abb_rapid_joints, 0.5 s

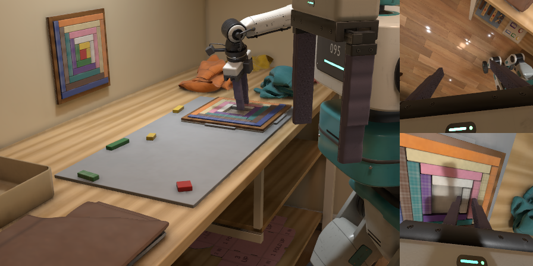R joints 71 116 -80 121 -99 91 44, 188 -580 37, -18 -23 -96, -58 -76 29, 30. L joints -4 125 21 89 126 -104 11, 369 450 301, 0 0 -100, 0 -100 0, 128. Torso joints 271. Base. Camera 620 998 507, -17 -93 -33, -98 19 -2
T_ROB_R: MoveAbsJ [70.9,116.1,-80.0,121.1,-98.9,91.4,44.0], vmax, fine, tool0;
T_ROB_R: g_MoveTo 29.7;
T_ROB_L: MoveAbsJ [-4.4,125.2,21.1,88.8,125.9,-103.5,11.3], vmax, fine, tool0;
T_ROB_L: g_MoveTo 128.0;
Set_torso [270.9];
Set_base [0.0,0.0,0.0];

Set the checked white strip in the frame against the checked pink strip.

T_ROB_R: MoveAbsJ [70.7,117.0,-80.2,120.6,-98.8,90.8,42.7], vmax, fine, tool0;
